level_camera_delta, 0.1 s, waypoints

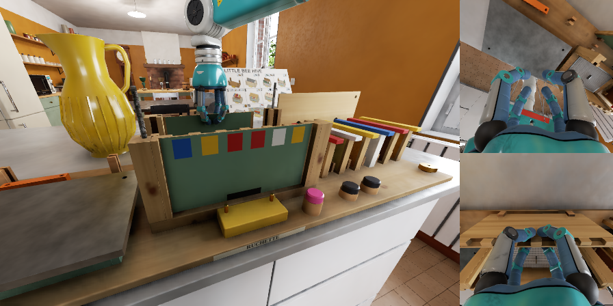R -48 96 430, 0 100 0, 90 0 -44, 11, tips 0 -10 122, 11 0 122, 0 14 122, -14 0 122. L -258 -50 175, -1 100 1, -7 -1 100, 30, tips 0 22 123, 22 0 123, 0 -22 123, -22 0 123. Base. Head -17 24. Camera 209, 0 41 91, 100 0 0

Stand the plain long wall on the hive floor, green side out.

R500482501500499500490t500523483i467500472m500465472r533500473 L501500500500500500501t500501500i501500500m500499500r500500500 B500500501 E501500
